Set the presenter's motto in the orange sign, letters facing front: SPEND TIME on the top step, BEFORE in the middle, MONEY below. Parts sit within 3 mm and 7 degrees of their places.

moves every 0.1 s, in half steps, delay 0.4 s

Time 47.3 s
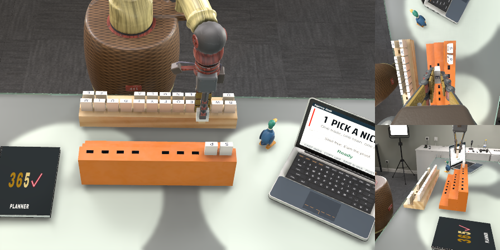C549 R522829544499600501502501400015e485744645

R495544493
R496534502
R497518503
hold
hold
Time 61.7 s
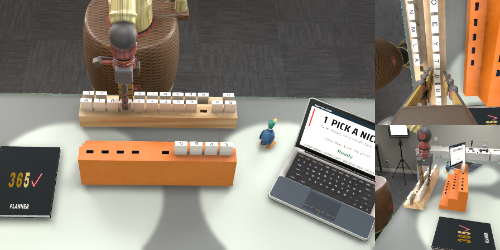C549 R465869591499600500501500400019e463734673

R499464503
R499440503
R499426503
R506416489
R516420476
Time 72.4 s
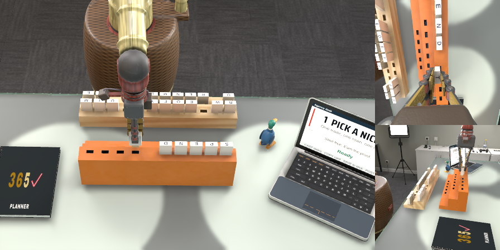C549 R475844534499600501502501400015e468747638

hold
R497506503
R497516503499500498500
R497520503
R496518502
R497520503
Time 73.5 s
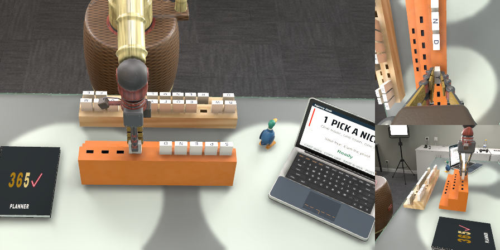C549 R475851533500600499502499400015e468750635

R497496503
hold
hold
R497496503500500500510
R497496503500500500506
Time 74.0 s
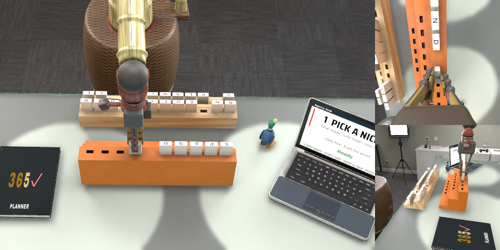C549 R475851533499600500502500400015e468750634

hold
hold
hold
hold
R498488501500500500507
R498474501
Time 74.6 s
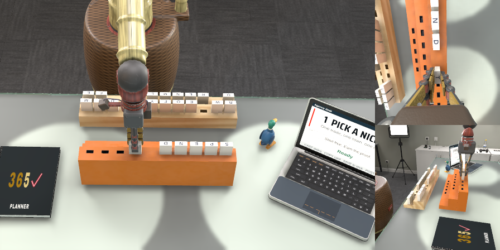C549 R475851533499600500502500400015e468750635

R496456506
R492446517
R484438529
R477436543
R467444556
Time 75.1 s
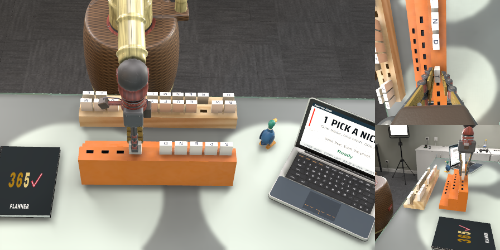C549 R475849533499600500502500400021e468750635

R458466573
R451488582
R448506590
R446522591
R448538590
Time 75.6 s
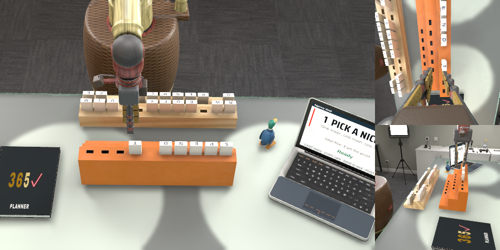C549 R470834543499600499502499400028e465740649

R449546588
R449550588
R452554584
R456558578
R463558566501500502500
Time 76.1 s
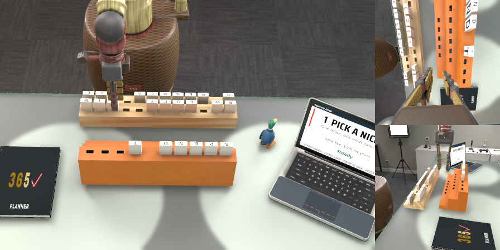C549 R457839566500600499502499400028e461733668

R470554552
R478544536
R488534523
R494520511
R497508508
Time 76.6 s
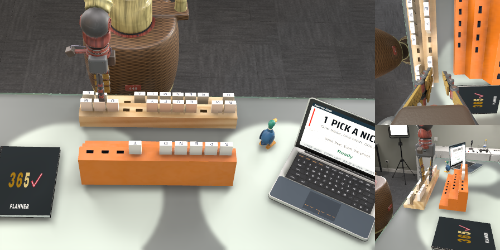C549 R446855586500600499502499400028e459732677

hold
R499496503
hold
R498502501
R499512503
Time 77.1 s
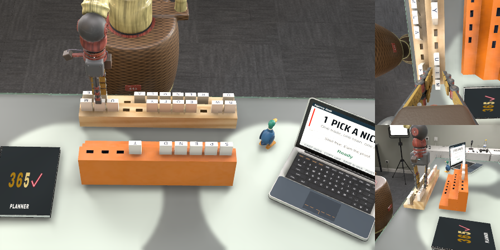C549 R444862590499600500502500400028e458733676

R499520503
R501522502
R501522502500500500495
R499522503
R499516503498500501480
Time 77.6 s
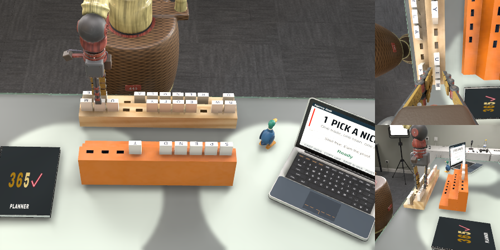C549 R444863590499600500502500400028e458733676

R499508503
hold
hold
hold
hold
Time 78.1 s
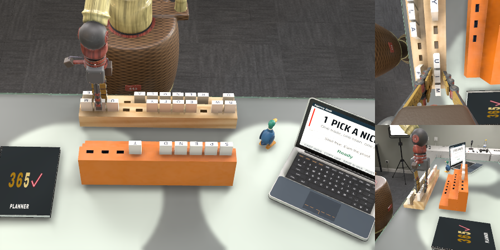C549 R444869590499600500502500400025e458735672

hold
R499482503
R499464503
R501442502
R502430499
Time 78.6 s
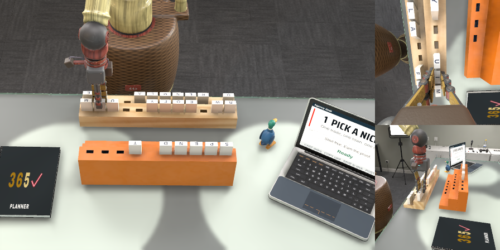C549 R444870590499600500502500400015e458735672

R505416487
R510410474502500499500
R518414457
R524424444
R527440427
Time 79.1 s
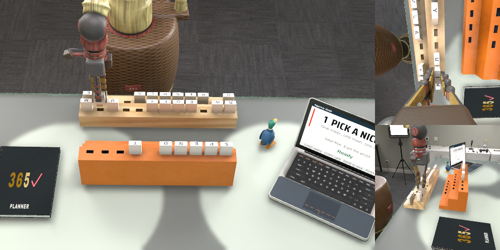C549 R444857590499600499502499400015e459731679

R532456414
R535472406
R536484402
R536496402
R536506402
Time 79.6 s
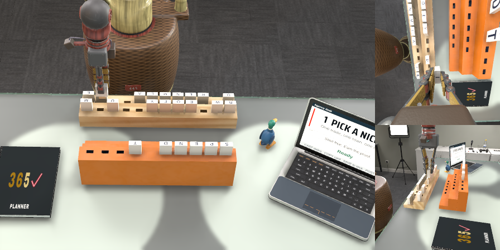C549 R449838575499600500502500400015e460732671

R534518409
R529528417
R524530435
R516528452
R509524470
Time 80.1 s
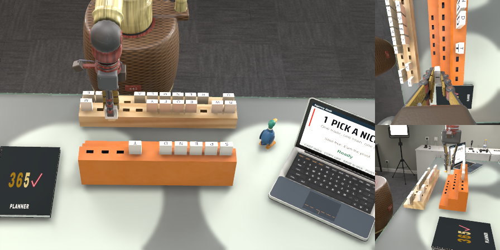C549 R459836548498600501502501400015e462741648

R504522485
R500512496
hold
R499498503
hold
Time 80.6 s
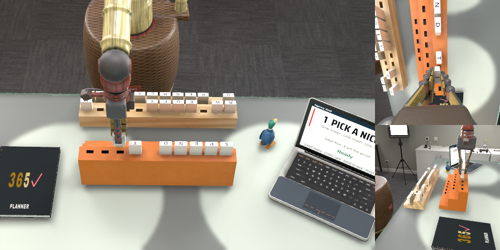C549 R464844533499600500502500400015e464748636

hold
hold
R497506503
R497514503
R497520503
R499520503
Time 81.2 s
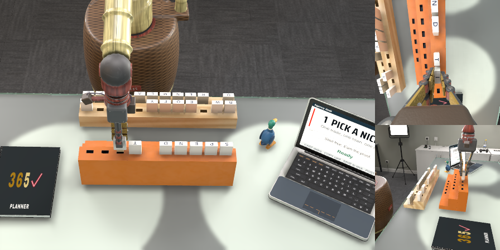C549 R464846533499600500502500400015e464749636

R499522503
R499524503
hold
hold
R499504503
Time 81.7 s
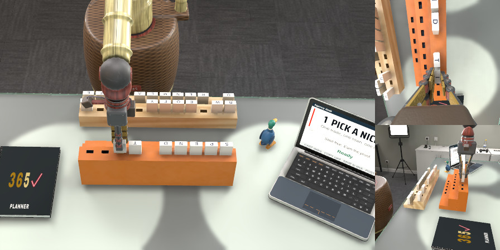C549 R464850533499600500502500400015e464750635

R499498503
R499496503
hold
hold
R497496503500500500510
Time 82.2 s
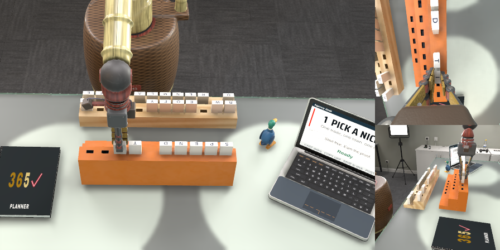C549 R464851533499600500502500400015e464750634

R497496503500500500506
hold
hold
hold
R499496503
R499488503499500498507
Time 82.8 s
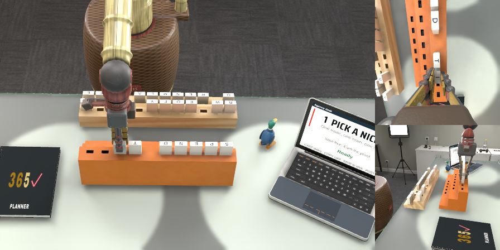C549 R464851533499600500502500400015e464750635

R499474503
R497458508
R493446514
R487438525
R479434542
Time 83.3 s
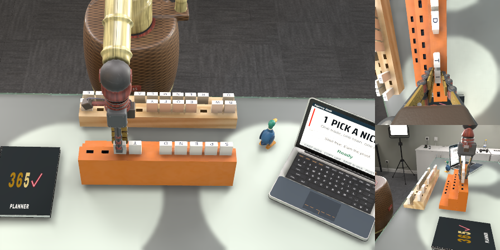C549 R464850533499600500502500400021e463750635

R469446559
R458464573
R452488584
R450506590501500502500
R450524590
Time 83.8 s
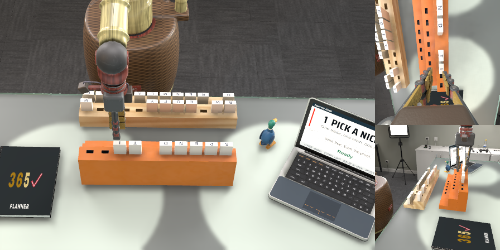C549 R462837538499600500502500400028e462744642

R450536590
R450546590
R450550590
R453554584
R457558576
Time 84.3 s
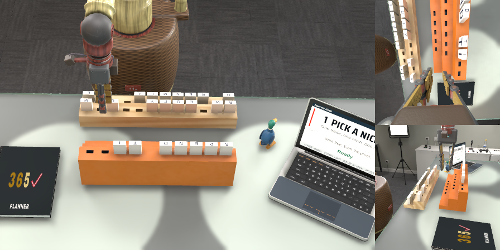C549 R449837562499600499502499400028e459734664

R463558564
R470554552
R481544537
R489534524
R495520513
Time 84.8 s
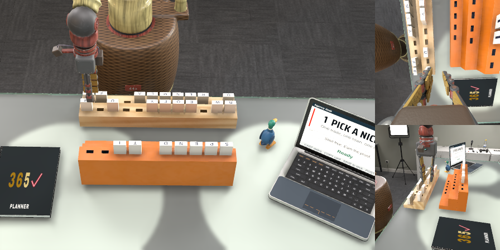C549 R437851583499600499502499400028e456732675

R499508507
hold
hold
R499496503
R499498503
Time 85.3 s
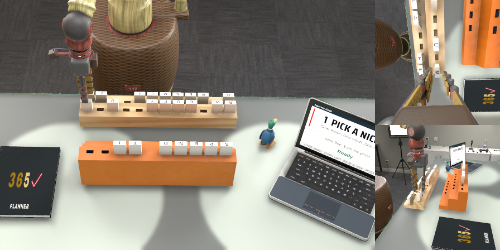C549 R433861590499600500502500400028e455733675

R499504503
R499512503
R501518502
R501520502
R501522502500500500495
R499522503
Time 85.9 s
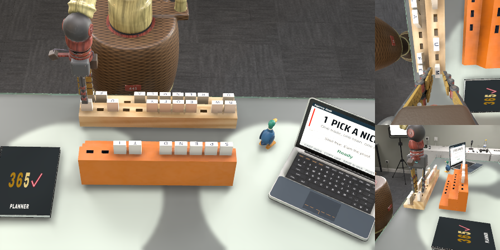C549 R433863590499600500502500400028e455733674

R499516503500500500480
R499508503
hold
hold
hold
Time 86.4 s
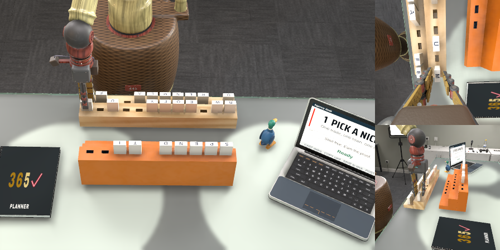C549 R433869590499600500502500400028e454735671

R501498502
hold
hold
hold
hold
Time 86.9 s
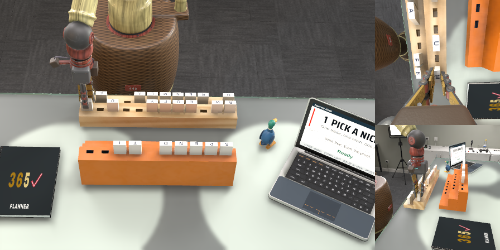C549 R433869590499600500502500400015e454735671

hold
hold
R501498502
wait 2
R502482504
R502466504
R502446499
R505434496
R508420483
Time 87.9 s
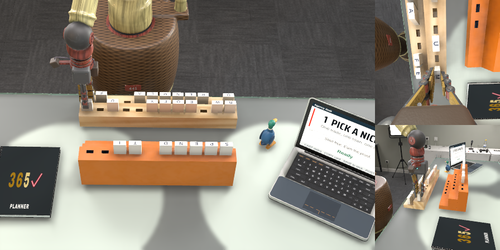C549 R433869590499600500502500400015e454735670

R513414470
R517418453
R522426440
R526442425
R530456415
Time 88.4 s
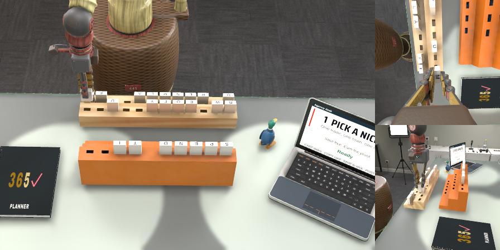C549 R434853588499600500502500400015e456732677

R533472409
R534480407497500499500
R535492406
R535502404
R533516409
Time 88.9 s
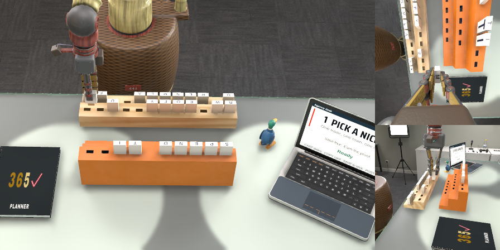C549 R442837566498600501502501400015e457734664

R528522418
R523526438
R517524453
R510522472
R504520485
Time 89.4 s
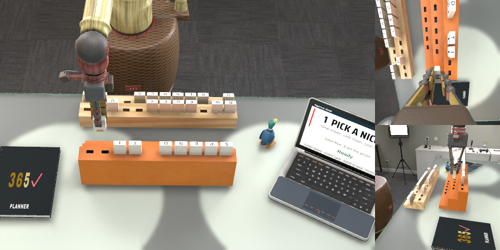C549 R450839543499600501502501400015e458741647

R503512497
hold
R499498503
hold
hold
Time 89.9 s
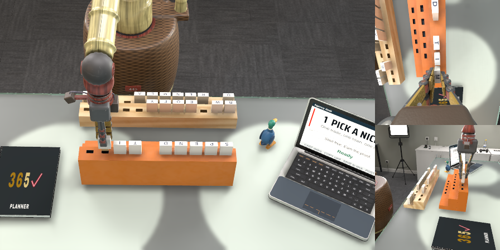C549 R453846533499600500502500400015e459749636

R499496503
hold
R497494503
hold
R499496503
hold
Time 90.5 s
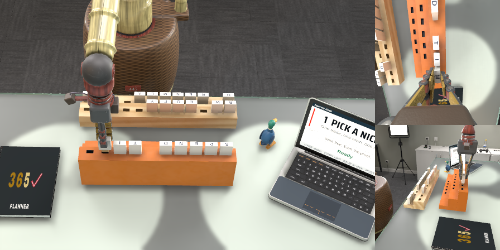C549 R453846533499600500502500400015e459749636

hold
R499506503
R499514503
R497520503
R499520503
R499522503
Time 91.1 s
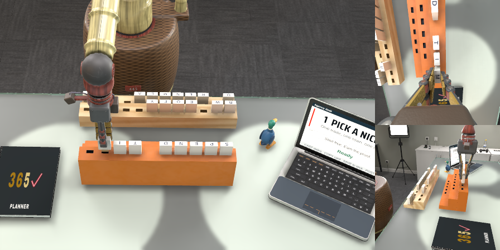C549 R453846533499600500502500400015e459749636

R499524503
R499518503
R499512503
R499504503
R499498503
